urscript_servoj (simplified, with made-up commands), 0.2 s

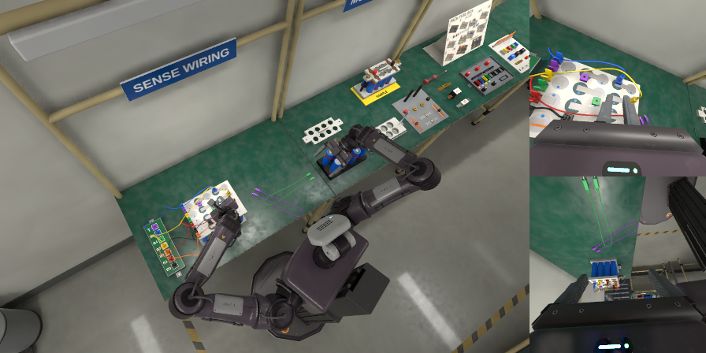R joints 32 147 -62 122 -19 68 46, 268 -419 286, 23 63 -74, -94 34 0, 110. L joints 116 34 -114 120 -45 -24 -14, 529 6 239, 64 -35 -69, -20 -94 29, 18. Torso joints 673. Base. Camera 139 322 1560, 21 -37 -91, -78 -62 7
right: servoj([0.5611, 2.5577, -1.0788, 2.1360, -0.3287, 1.1794, 0.8033])
right: rq_move(0)
left: servoj([2.0239, 0.5982, -1.9861, 2.1011, -0.7787, -0.4241, -0.2414])
left: rq_move(213)
set_torso([0.673])
set_base([0.000, 0.000, 0.0000])

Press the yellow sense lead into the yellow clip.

right: servoj([0.5561, 2.5528, -1.0834, 2.1305, -0.3273, 1.1781, 0.7980])
left: servoj([1.9788, 0.8489, -2.0012, 2.0691, -0.6090, -0.2724, -0.2822])
set_torso([0.674])
